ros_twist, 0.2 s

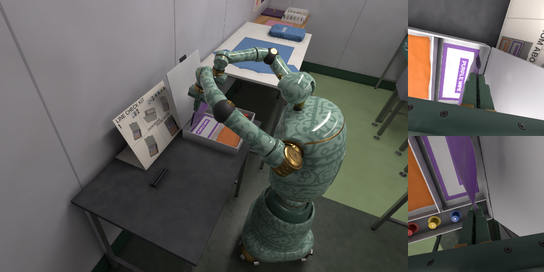R 621 -196 1003, 18 0 -98, 98 1 18, 2. L 623 15 1003, 16 2 -99, 99 0 16, 2. Base. Camera 175 997 1765, 28 -70 -66, -91 -42 6

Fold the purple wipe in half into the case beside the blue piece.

right_twist: {linear: {x: 0.000, y: 0.000, z: 0.000}, angular: {x: 0.00, y: 0.00, z: 0.00}}
right_gripper: {position: 0.003}
left_twist: {linear: {x: 0.000, y: -0.005, z: -0.003}, angular: {x: 0.00, y: 0.00, z: 0.00}}
left_gripper: {position: 0.003}
cmd_vel: {linear: {x: 0.000, y: 0.000}, angular: {z: 0.00}}
